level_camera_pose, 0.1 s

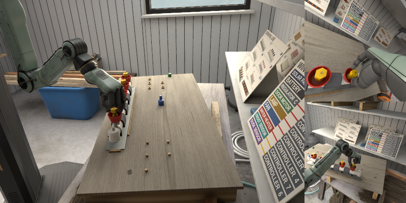R -175 412 796, 1 100 0, 86 -1 -51, 14, tips 12 33 149, 30 78 150, 8 54 83, -14 50 75. Base. Camera 1264, -3 44 90, 100 7 0
R456603449501600500586499449014t500500500i500500500m500500500r500500500 B500500500

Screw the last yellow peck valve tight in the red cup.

R456603449501600500586499449001t491509500i508492500r500499500
